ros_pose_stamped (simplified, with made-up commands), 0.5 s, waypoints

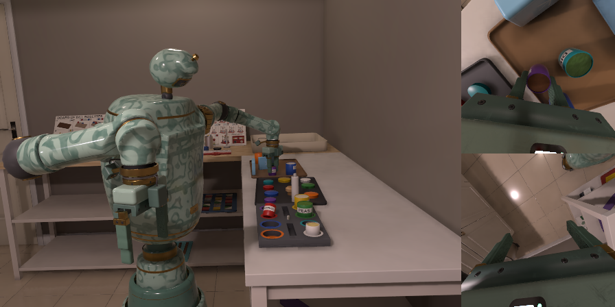R 341 -563 193, 1 0 -100, -1 100 0, 110. L 243 709 35, -1 0 -100, 42 91 -1, 40. Base. Camera 751 -1143 490, -36 91 -19, 93 36 -4
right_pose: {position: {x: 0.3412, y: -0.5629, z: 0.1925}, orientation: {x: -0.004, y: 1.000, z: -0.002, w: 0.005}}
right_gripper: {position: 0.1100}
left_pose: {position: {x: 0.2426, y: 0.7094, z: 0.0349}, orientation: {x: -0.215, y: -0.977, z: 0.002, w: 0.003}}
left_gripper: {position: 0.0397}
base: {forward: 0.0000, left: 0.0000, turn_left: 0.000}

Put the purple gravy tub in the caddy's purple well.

right_pose: {position: {x: 0.3413, y: -0.5632, z: 0.1924}, orientation: {x: -0.004, y: 1.000, z: -0.003, w: 0.005}}
left_pose: {position: {x: 0.2428, y: 0.7090, z: 0.0627}, orientation: {x: -0.215, y: -0.977, z: 0.002, w: 0.003}}
left_gripper: {position: 0.0298}
